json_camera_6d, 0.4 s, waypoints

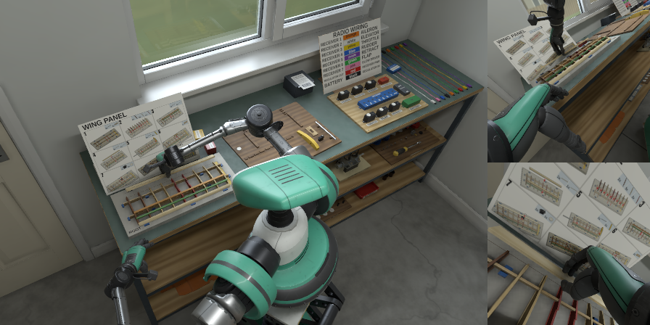R -315 43 1529, -1 65 76, -52 -65 55, 13, tips 15 33 123, 23 61 125, 6 62 126, -10 43 56, -22 42 51. L -331 346 1327, 19 42 89, 10 89 -44, 96, tips 15 12 123, 21 -106 124, 4 -106 125, -13 -107 122, -28 -104 102. Base. Camera 2106, 4 -66 -75
{"right": {"position": [-0.315, 0.043, 1.529], "rotation": [-0.852, 0.389, -0.350, -0.523, -0.651, 0.549], "gripper": 0.013, "thumb": [0.015, 0.033, 0.123], "index": [0.023, 0.061, 0.125], "middle": [0.006, 0.062, 0.126], "ring": [-0.010, 0.043, 0.056], "little": [-0.022, 0.042, 0.051]}, "left": {"position": [-0.331, 0.346, 1.327], "rotation": [0.976, -0.172, -0.132, 0.098, 0.892, -0.441], "gripper": 0.096, "thumb": [0.015, 0.012, 0.123], "index": [0.021, -0.106, 0.124], "middle": [0.004, -0.106, 0.125], "ring": [-0.013, -0.107, 0.122], "little": [-0.028, -0.104, 0.102]}, "base": [0.000, 0.000, 0.000]}

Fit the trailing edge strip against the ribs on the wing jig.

{"right": {"position": [-0.321, 0.050, 1.534], "rotation": [-0.851, 0.386, -0.356, -0.524, -0.654, 0.545], "gripper": 0.000, "thumb": [0.017, 0.047, 0.120], "index": [0.022, 0.053, 0.122], "middle": [0.006, 0.051, 0.121], "ring": [-0.011, 0.042, 0.056], "little": [-0.021, 0.041, 0.052]}, "left": {"position": [-0.330, 0.345, 1.326], "rotation": [0.976, -0.171, -0.132, 0.097, 0.892, -0.441], "gripper": 0.096, "thumb": [0.015, 0.012, 0.123], "index": [0.021, -0.106, 0.124], "middle": [0.004, -0.106, 0.125], "ring": [-0.013, -0.107, 0.122], "little": [-0.028, -0.104, 0.102]}, "base": [0.000, 0.000, 0.000]}
